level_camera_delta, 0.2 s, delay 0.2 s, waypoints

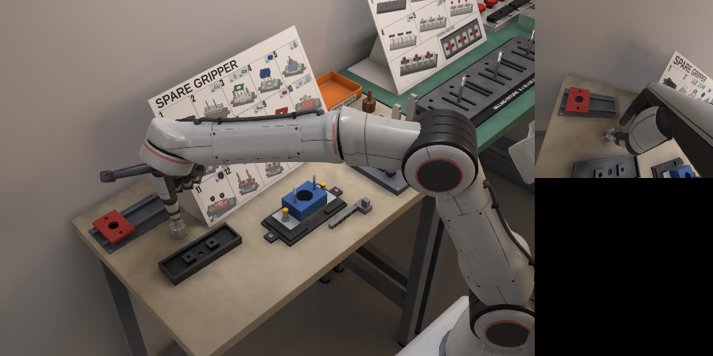R -226 853 872, 0 100 0, -20 0 98, 7, tips 21 46 177, 22 86 178, 9 62 106, -14 57 94, -30 56 84. Base. Camera 942, -3 67 74, 100 4 0

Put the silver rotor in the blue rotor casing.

R500517499501500500501t500501499i500501500m500500500r500500500l501499501 B500500500
